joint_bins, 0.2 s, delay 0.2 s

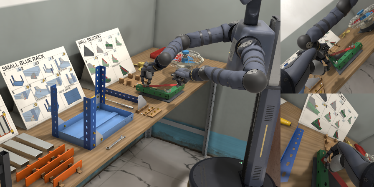R joints 76 -7 -88 70 37 -113 118, 574 44 864, 9 -10 -99, 65 -75 14, 6, tips 7 31 124, 17 62 125, 7 43 72, -9 41 64, -22 39 58. L joints 55 86 -79 144 24 -20 50, 396 160 920, 33 -33 -88, -63 62 -47, 0, tips 9 -43 124, 21 -47 123, 6 -44 68, -10 -42 60, -22 -40 55. Torso joints 635. Base. Camera 465 2002 1638, 6 -92 -39, -99 -9 5

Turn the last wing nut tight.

128 127 128 126 129 128 129 18 128 128 128 128 128 128 128 128 128 128 128 128 128 128 128 128 128 128 128 128 129 128 0 128 128 128 128 128 128 128 128 128 128 128 128 128 128 128 128 128 128 128
